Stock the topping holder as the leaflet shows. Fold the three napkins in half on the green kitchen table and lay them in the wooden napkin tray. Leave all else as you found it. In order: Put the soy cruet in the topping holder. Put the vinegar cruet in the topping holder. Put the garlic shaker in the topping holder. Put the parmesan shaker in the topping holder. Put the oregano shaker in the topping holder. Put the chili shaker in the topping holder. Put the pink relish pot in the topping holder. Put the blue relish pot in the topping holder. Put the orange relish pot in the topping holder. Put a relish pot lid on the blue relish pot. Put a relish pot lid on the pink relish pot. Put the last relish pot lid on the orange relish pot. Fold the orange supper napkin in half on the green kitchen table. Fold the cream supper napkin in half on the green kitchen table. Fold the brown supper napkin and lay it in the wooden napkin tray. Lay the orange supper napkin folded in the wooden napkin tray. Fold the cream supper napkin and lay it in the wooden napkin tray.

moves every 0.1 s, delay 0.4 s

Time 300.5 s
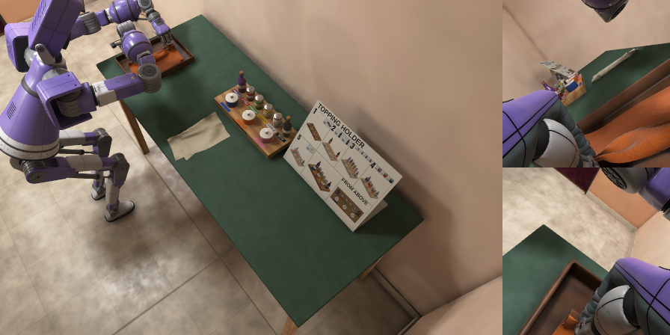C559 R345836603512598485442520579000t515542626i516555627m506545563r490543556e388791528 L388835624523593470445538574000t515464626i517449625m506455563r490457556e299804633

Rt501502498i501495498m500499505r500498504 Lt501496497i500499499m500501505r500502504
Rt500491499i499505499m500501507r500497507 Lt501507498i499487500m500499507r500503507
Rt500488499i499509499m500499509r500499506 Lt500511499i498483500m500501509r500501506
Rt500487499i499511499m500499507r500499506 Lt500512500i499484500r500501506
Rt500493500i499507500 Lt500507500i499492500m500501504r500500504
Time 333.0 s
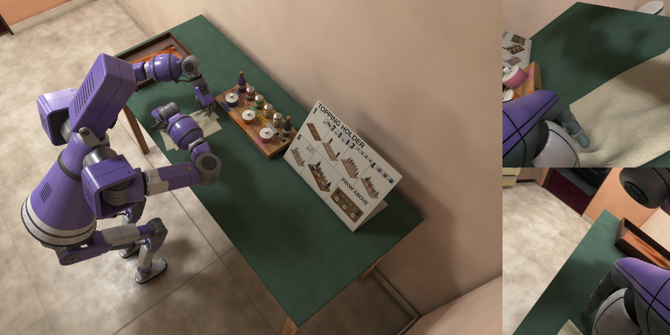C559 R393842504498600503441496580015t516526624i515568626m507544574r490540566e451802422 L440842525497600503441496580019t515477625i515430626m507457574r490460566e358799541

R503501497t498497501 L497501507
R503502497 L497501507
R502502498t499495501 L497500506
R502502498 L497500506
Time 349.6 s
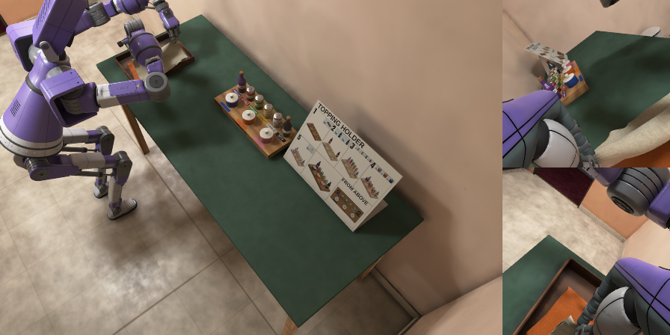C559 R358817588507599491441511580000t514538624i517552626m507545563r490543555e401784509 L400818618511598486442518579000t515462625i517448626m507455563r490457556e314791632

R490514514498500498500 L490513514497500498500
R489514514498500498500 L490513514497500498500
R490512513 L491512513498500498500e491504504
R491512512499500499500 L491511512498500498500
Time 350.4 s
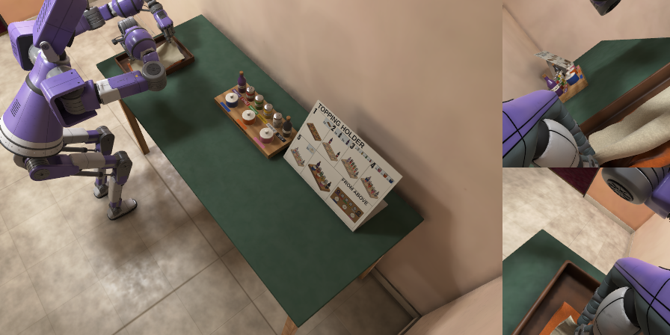C559 R349829601511598485442519579000t514538624i517552626m507545563r490543555e395787526 L391828630518596477443529577000t515462625i517448626m507455563r490457556e305799636

R495507507 L495507506
R496505506 L496505505
R498503503
hold
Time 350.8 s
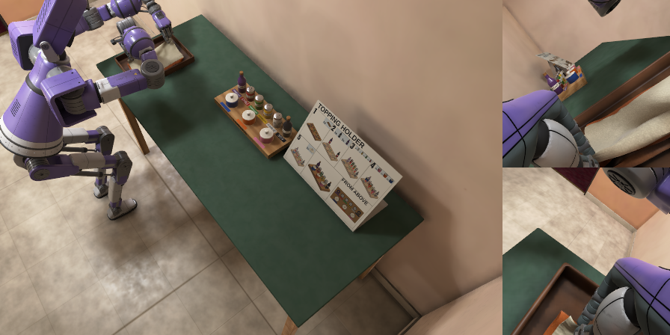C559 R345833605512598485442520579000t514538624i517552626m507545563r490543555e392789532 L388833634520595475444532576000t515462625i517448626m507455563r490457556e302801637

hold
hold
hold
Rt501507498i501494498m500499503r500499502 Lt501490496i501507497m500500502r500501502
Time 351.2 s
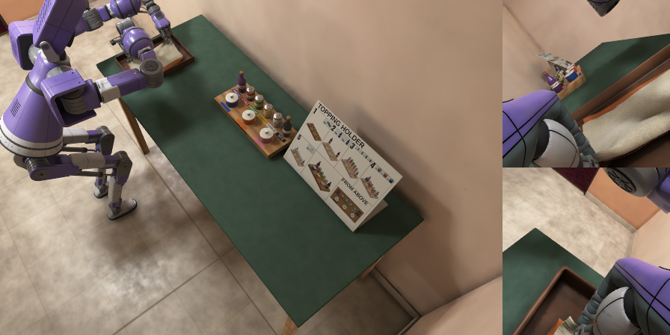C559 R344835607512598485442519579000t514538624i517552626m507545563r490543555e391790533 L387834636520595475444532576000t515462625i517448626m507455563r490457556e302802637

Rt501497499i500505499m500498507r500499505 Lt500502499i499495500m500501507r500503506
Rt501491500i499513500m500500508r500496507 Lt500509499i499487500m500501509r500502506
Rt501489501i499514500m500500506r500497507 Lt500511500i498486500m500501508r500502507
Rt500492501m500500502r500499506 L500501500t500509500i499490500r500501505
Ri499504500m499500502 Lt500504500
Rm499500502 Li500499500r500500502
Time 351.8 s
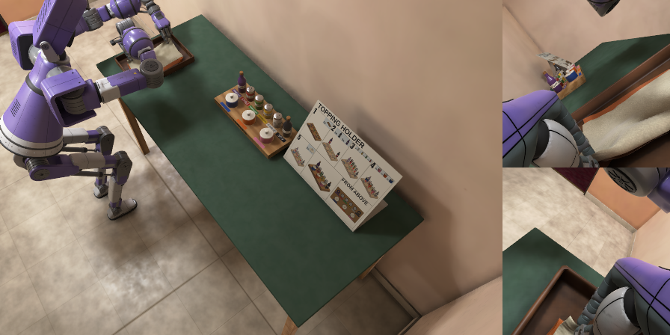C559 R344835607512598485442519579000t514538624i517553626m507544566r490542558e391790533 L387834636520595475444532576000t515462625i516447625m507456566r490458558e302802637

hold
Ri500499500m500500502
hold
hold
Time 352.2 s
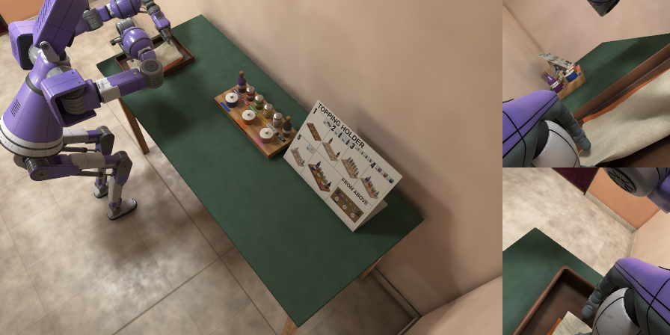C559 R344835607512598485442519579012t515528625i515566625m506544572r490540566e391790533 L387834636520595475444532576012t515472624i515434625m507457574r490460565e302802637

R501496498502500501500 L500496499502500501500t500499500
R503492497503500503500 L500492497504500503500
R504490496504500504500 L501490496505500504500
R504491497504500504500 L501491496505500504500
R502495498503500502500 L500495498504500503500
R501498499
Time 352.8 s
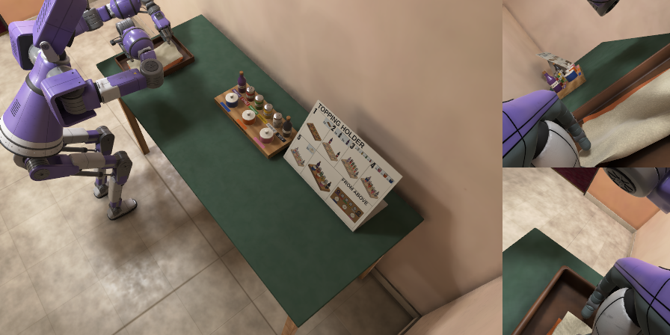C559 R344834607511598486442518579012t515527625i515566625m506544574r490540566e392790531 L387833636519595477443530577012t515472624i515434625m507457574r490460566e302801638

hold
hold
R505500495502500502500t500504500i500497500e505500490 L503499493502501502500t500497500i500502500
R511500490503500503500t500506500i500495500 L505499486505501504500t500495500i500505500
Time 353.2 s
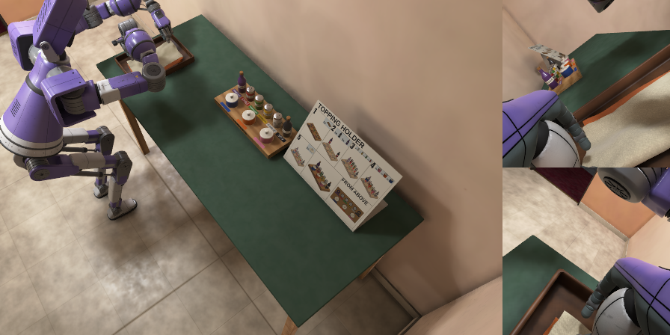C559 R345831606507599491441511580012t515527625i515566625m506544574r490540566e393791528 L387831635514598483442522578012t515472624i515434625m507457574r490460566e302799638

R514501486504500504500i500495500 L506499482506500505500
R513501487504500503500t500505500i501495500 L505500484506500505500t500496500i500505500
R512502489504500503500t500504499i500496499m500500499 L504500485505500504500
R511502490503500503500t500508498i501492498m500500497r500501498 L504500487505500503500t500496499i501505499r500500499
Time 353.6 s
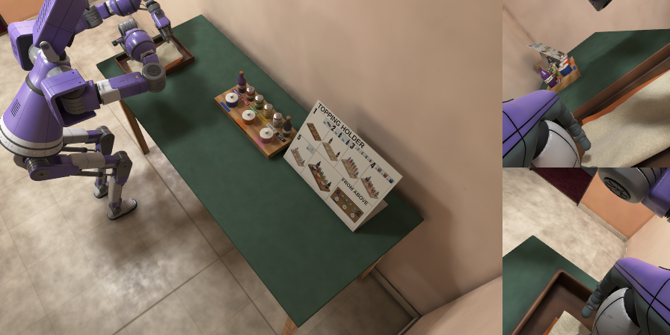C559 R347831605506600493441509580010t515529625i515564626m506544574r490540566e395791524 L387831633512598485442519579010t515470624i515435625m507457574r490460566e303798638

R510503490502500502500t500501500i500499500m500499500r500501500 L504501487504500503500t500499500i500502500r500499500
R510504489502500502500t500504499i500497499m500499500r500500499 L505503487504500503500t500498499i500502499
R510506490502500502500t500498501i500503501m500500502r500500501 L505506487504500503500t501495498i501505498m500500498r500500498e506496497
R509507491502500502500i500502501 L504509488503500503500t500501500i500500501m499500500r500501500
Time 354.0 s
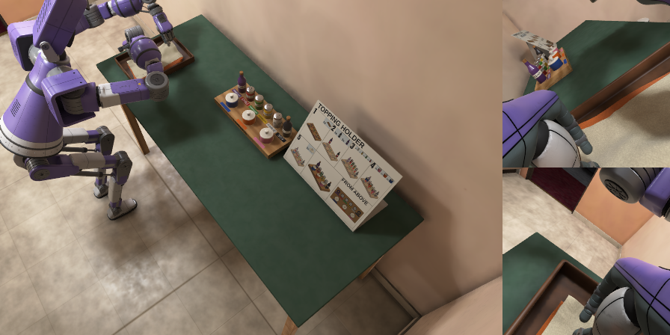C559 R351832600502600498441502580001t515535625i516559625m506544574r490540566e397794517 L389831627506600492441510580003t515466624i516440626m507457574r490460566e305797637

R507508493502500501500r500500501 L503510490503500503500t500498500i500502500r500500499
R505509495 L503510493t500495499i501506498m500500498r500499498
R503509497 L502509496t500501501i500499500m500500501r500500501
R502508498 L501509498
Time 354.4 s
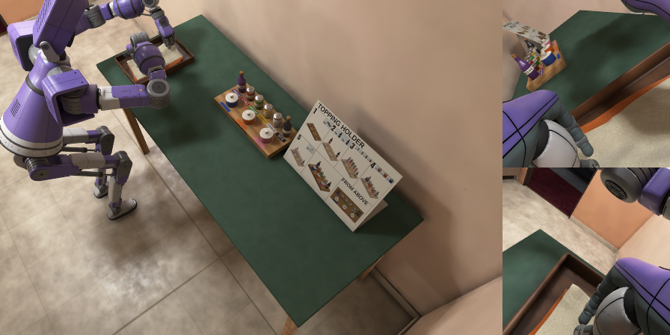C559 R355833596498600502441498581000t515539624i516555624m506543574r490540565e399796510 L391832622501600498441502581000t515463623i516444624m507457573r490459566e307796636

R501507499 L501509499
R501506500 L501508500
R501505500 L500505500
R500503500 L500503500
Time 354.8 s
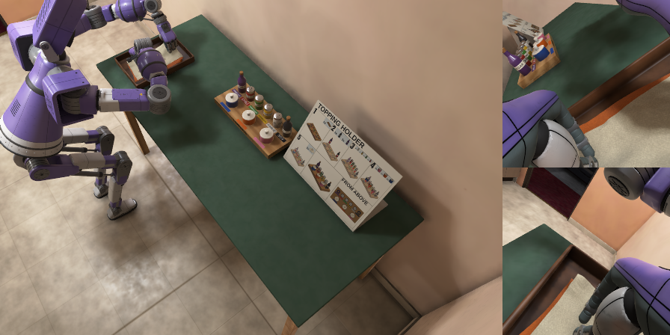C559 R358837594497600504441496580000t515537624i516558626m506544575r490540566e399799505 L392836619499600501441498581000t516461623i517447624m506457572r490459564e309797634

R500502500 L500502500
hold
R500501500
hold
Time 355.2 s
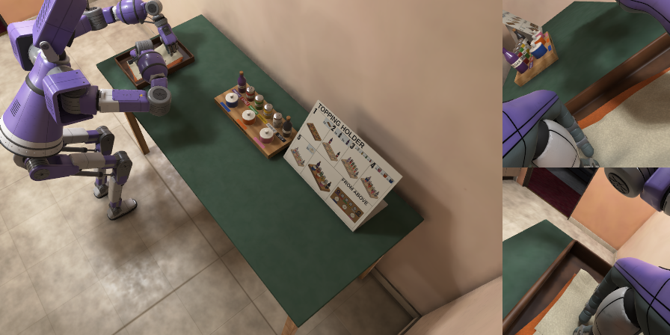C559 R358839594497600503441496581000t515537624i516558626m506544575r490540566e399800505 L392839619499600501441498581000t515464624i516443625m506457574r490460566e309798634

hold
R500501500t500499500 L500501500
R500502500
R501502499 L501501499
R502501497 L502500498
R502501496 L502500497
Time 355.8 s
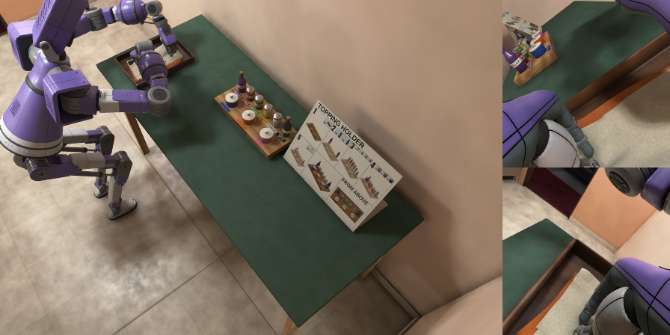C559 R358840594497600503441496581000t515537624i516558626m506544575r490540566e399801505 L392840619499600501441498581000t515464624i516443625m506457574r490460566e309799634

R502501497 L502500497
R502501497 L502500496
R503501497t499497501 L503500497
R503501496 L503500497
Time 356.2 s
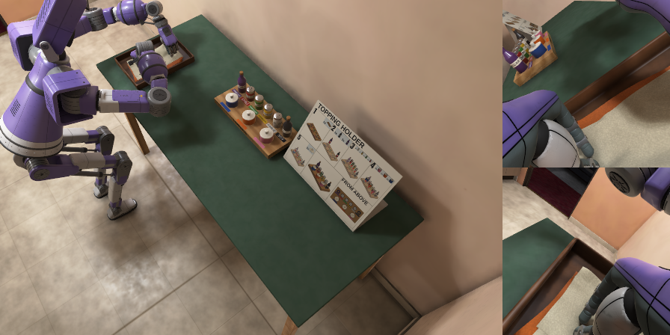C559 R358840593498600503441496581000t515537624i516558626m506544575r490540566e399801504 L392840618499600501441498581000t515464624i516443625m506457574r490460566e309799634

R503501496 L503500497
R503501497t500496501 L502500497
R502501497t500496501 L502500497
R502501497 L502500497
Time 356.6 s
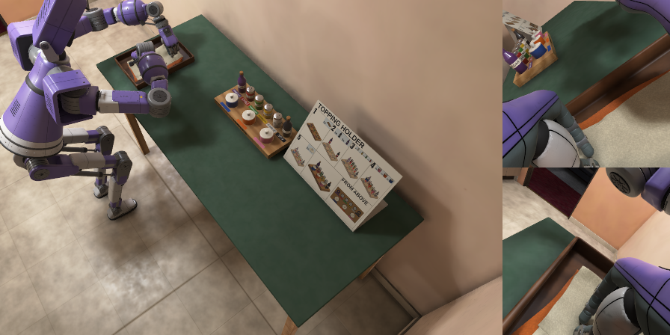C559 R359840592497600503441496580000t515538624i516558626m506544575r490540566e399801503 L393840617499600501441498581000t515464624i516443625m506457574r490460566e310799633

R502501497t500496501 L502500497
R502501498 L502500498
Rt500495501
hold
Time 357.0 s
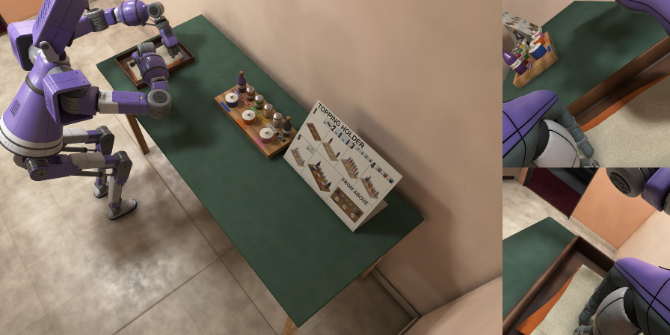C559 R360840590497600503441496581000t515537624i516558626m506544575r490540566e399801501 L394840615499600501441498581000t515464624i516443625m506457574r490460566e311799632

hold
R500494499 L499493500
R500487499e503489500 L499486500
R500483500499500500500t500499500e503487503 L499482500
R500484501t500502500 L499484500500500499500
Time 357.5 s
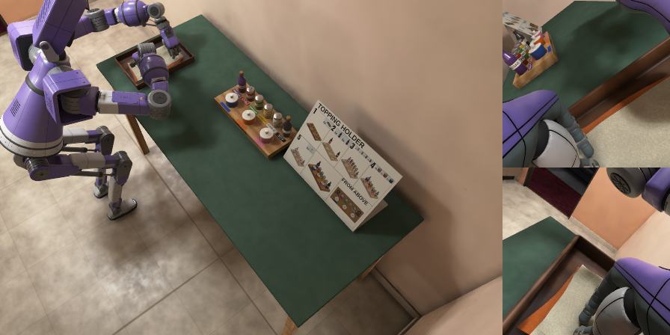C559 R361840590497600503441496581000t515536624i516557626m506544575r490540566e399801500 L395840615499600501441498581000t515464624i516443625m506457574r490460566e312799632

R500489501t500503500 L500490501
L500497501
hold
R500500500
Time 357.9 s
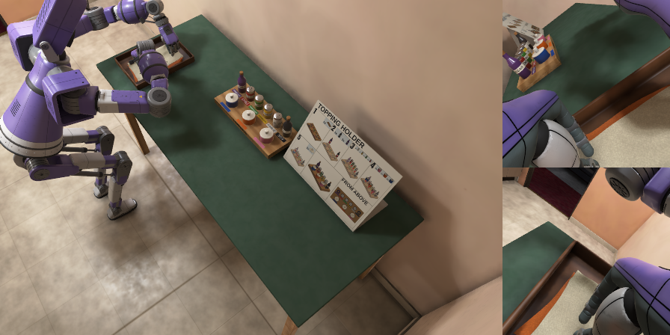C559 R361835590498600502441497581002t515533625i516557626m506544575r490540566e400797500 L395834615499600501441499581000t515464624i516443625m506457574r490460566e311797633

R500498500t500498500i499502500 L499498500t499503500i499496500
R499489499500500499500t500493500i499508500 L498490501499500500500t500509500i499490500
R498480498t500487500i499513500 L497481501t500514500i499486500
R498476497499499499500t500484500i499516500 L496477502499499499500t500517500i499483500
R498477497499499499500t500482500i499517500 L495477502t500518500i500482500e495490505
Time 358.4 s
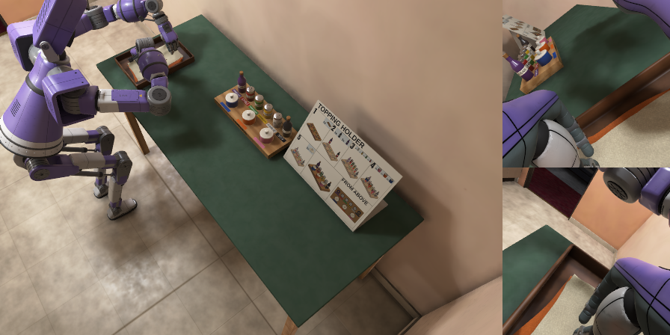C559 R361833590497600502441497581000t515536625i516557626m506544575r490540566e400796501 L395833615500600501441499581000t515464624i516443625m506457574r490460566e311796633

R497479497499500499500t500482500i500518500 L494479502499500500500t500518500i500482500e496489505
R497480497t500482499i500518499 L494481501499500500500t500518500i500483500e496490504
R497482497t500482499i500518499 L494483501t500518500i500483500e495491504
R497484496t500482499i500517499 L494483501t500517499i500484499
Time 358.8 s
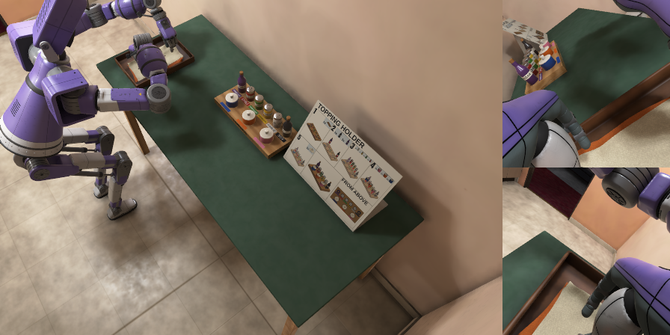C559 R360825589499600502440498580022t515521625i515572626m506544575r490540566e401791502 L393825616500600500440500580023t515480624i515426625m506457574r490460566e310792635

R496485495t501486498i501513498 L493485502t500512498i500488498
R496485495 L493485502
R495486495 L492487502
R495488494t500499500 L492488501
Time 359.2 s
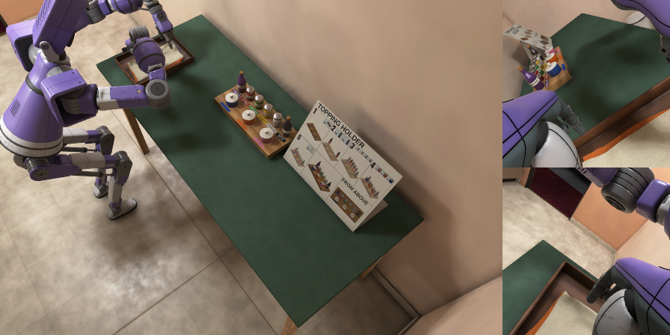C559 R359817587499600501440499580056t515498625i515596625m506544575r490540566e402787503 L391817616501600499440501580059t515503625i515403625m506457574r490460566e308788637

R495489494 L492489501
R495490495 L492490502
R497494497 L494494501
hold
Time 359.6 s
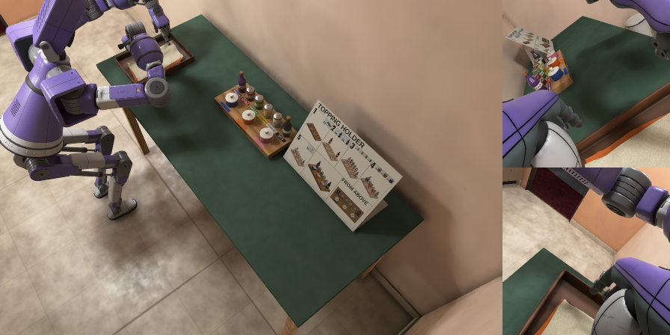C559 R357812586499600501440499580072t515488623i516606623m506544575r490540566e402785502 L388812617501600499440501580071t515512623i515396624m506457574r490460566e307787638

L500500500
hold
hold
hold
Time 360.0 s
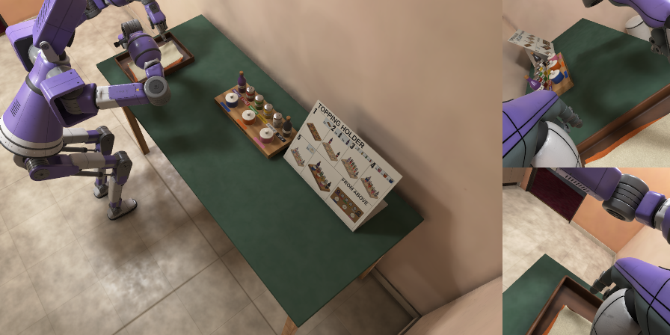C559 R355808584499600501440499580072t515488623i516606623m506544575r490540566e402783502 L385808617501600499440501580071t515512623i515396624m506457574r490460566e304785639

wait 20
B499500500
B493500500
B481500500
B466500500
B453500500
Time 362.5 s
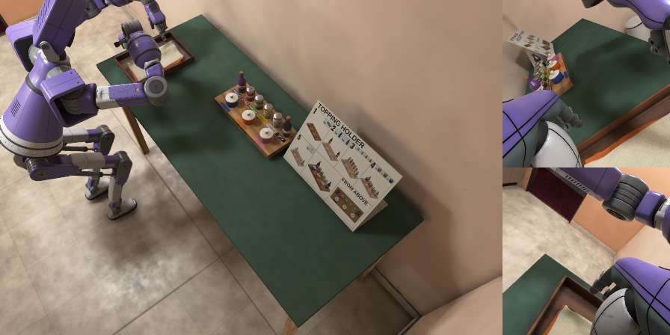C559 R356808584499600501440499580072t515488623i516606623m506544575r490540566e402783502 L385808617501600499440501580071t515512623i515396624m506457574r490460566e304785639

B444500500
B438500500
B436500499
B438500499
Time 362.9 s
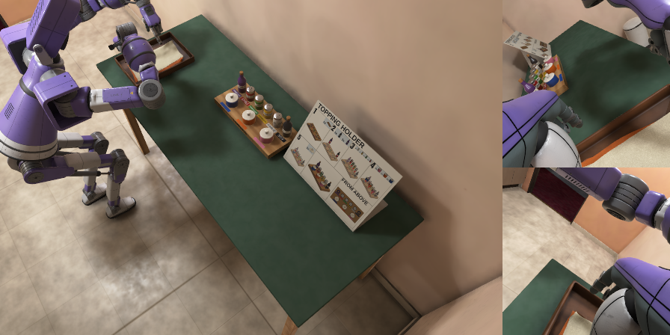C559 R348808578499600501440499580072t515488623i516606623m506544575r490540566e396783498 L377808612500600499440501580071t515512623i515396624m506457574r490460566e299785635

B443500500
B451500500
B463500500
B477500500
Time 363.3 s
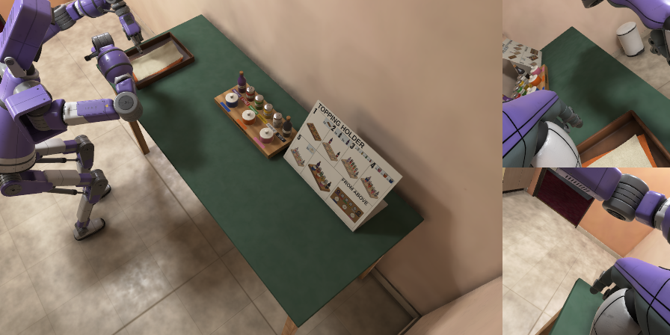C559 R324808560499600501441499580072t515488623i516606623m506544575r490540566e371783479 L354808594501600499440501580071t515512623i515396624m506457574r490460566e274785616

B491500500
hold
hold
hold
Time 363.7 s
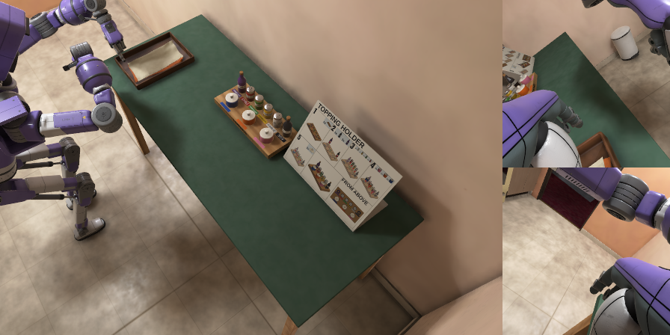C559 R311807551500600501441499580072t515488623i516606623m506544575r490540566e359783470 L340807584501600499440501580071t515512623i515396624m506457574r490460566e262785607

hold
hold
hold
hold
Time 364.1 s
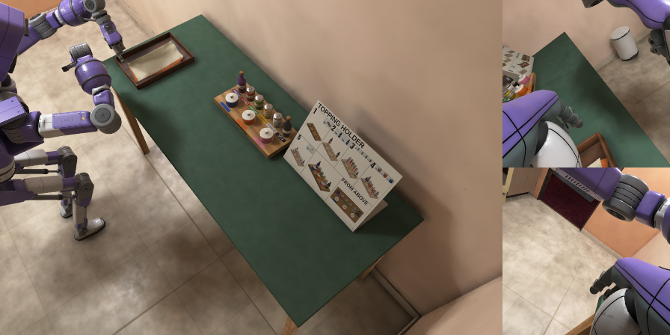C559 R311808551499600501441499580072t515488623i516606623m506544575r490540566e357783469 L340808584501600499440501580071t515512623i515396624m506457574r490460566e260785606

hold
hold
hold
hold
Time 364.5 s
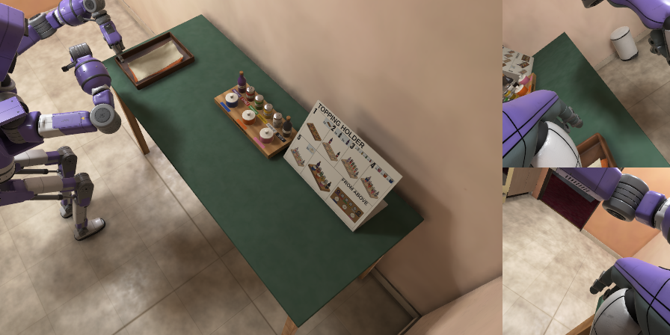C559 R311808550499600501441499580072t515488623i516606623m506544575r490540566e357783469 L340808584501600499440501580071t515512623i515396624m506457574r490460566e260785606

hold
hold
hold
hold
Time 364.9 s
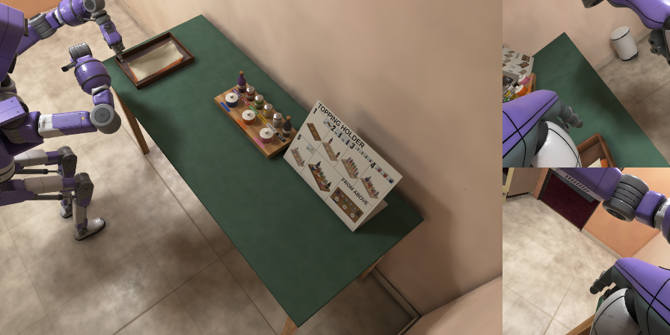C559 R311808550499600501441499580072t515488623i516606623m506544575r490540566e357783469 L340808584501600499440501580071t515512623i515396624m506457574r490460566e260785606

done
